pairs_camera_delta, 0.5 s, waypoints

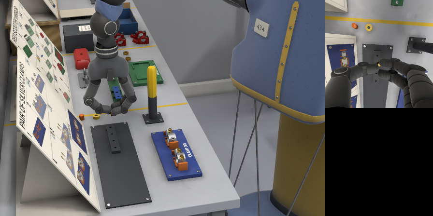R -144 12 1499, 2 88 48, 98 -12 17, 0, tips 0 -12 158, 15 9 159, -15 8 159. Base. Camera 813, -2 -87 -49

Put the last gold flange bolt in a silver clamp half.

position x=+95 y=+16 z=-54 rotation rx=+0.2 ry=+0.1 rz=-0.1 thumb thumb_x=+0 thumb_y=+1 thumb_z=+0 index index_x=+0 index_y=-3 index_z=-1 middle middle_x=+0 middle_y=+0 middle_z=+0 | base forward=+0 left=+0 turn_left=+0.0
